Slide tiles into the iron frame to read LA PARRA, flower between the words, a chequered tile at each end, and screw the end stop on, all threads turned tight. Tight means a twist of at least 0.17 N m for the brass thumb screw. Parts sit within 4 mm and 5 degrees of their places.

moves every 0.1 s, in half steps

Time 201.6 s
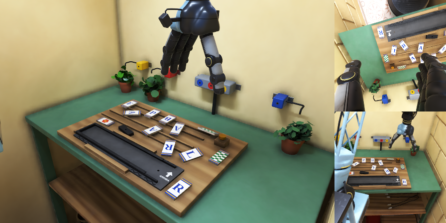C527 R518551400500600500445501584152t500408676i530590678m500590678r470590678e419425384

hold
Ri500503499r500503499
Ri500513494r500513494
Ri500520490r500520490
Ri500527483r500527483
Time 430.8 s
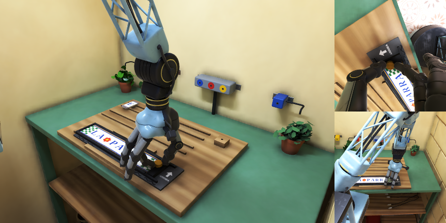C527 R495613392500600500406500465019t500477675i530595676m500520677r470596676e449445354

hold
R500500500500524500500t500510496m500486495r500499501
R500500500500550500500m500485495
R498500502500580500500i500499500m500484495
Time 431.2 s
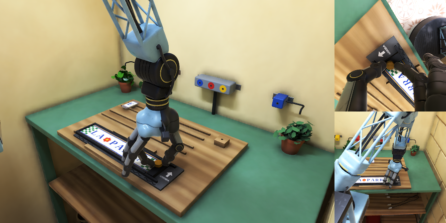C527 R495613392500600500401500488019t500478675i530595676m500520677r470595676e449444356

R500500500500602500500
R500500500498614500500
R500500502498618500500
R500500500500618500500
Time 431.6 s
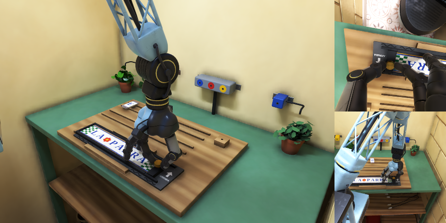C527 R495612392500600500423500564019t500478675i530594676m500520677r470595677e447442367

R500500500500618500500
R500500500500618500500
R500500500498620500500e490496565
R500500500498618500500
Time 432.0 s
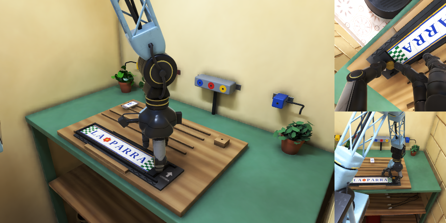C527 R495612392500600500497500600019t500478675i530594676m500520677r470595677e446440378

R500500500498618500500
R500500500498618500500
R500500500498618500500
R500500500500618500500
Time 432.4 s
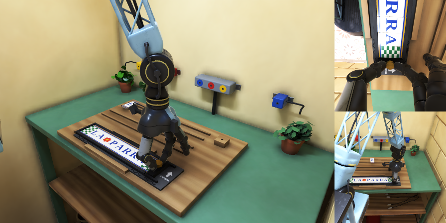C527 R495612392500600500573500568019t500477675i530594676m500520677r470595677e444440390

R500500500500618498500
R498500498498618500500e490508563
R498500500498618500500
R500500500500618500500
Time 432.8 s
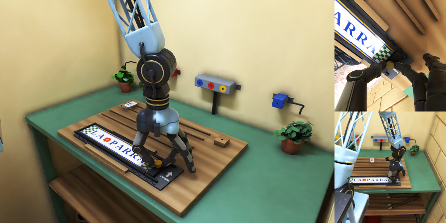C527 R495613392500600500599500490019t500477675i530594676m500520677r470595677e442442401

R498500498500618500500
R498500500500616500500
R498500500498614500500e489518567
R498500500498612500500
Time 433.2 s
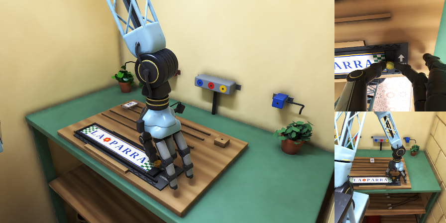C527 R495613392500600500560500420019t500477675i530594676m500520677r470595677e440444413

R498500500498610500500
R498500500500606500500
R498500500500604500500e489526557
R500500500500602500500
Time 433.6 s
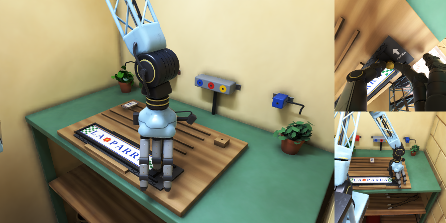C527 R494613392500600500487500401019t500477675i530594676m500520677r470595677e438449425

R500500500500602498500
R500500500500600498500
R498500500500598500500e491532557
R500500500500596500500
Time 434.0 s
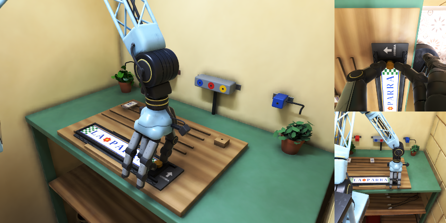C527 R494613392500600500425500433019t500477675i530594676m500520677r470595677e436454436

R500500500500594500500
R500500500500594500500
R500500500500594500500
R500500500500594500500e490536545
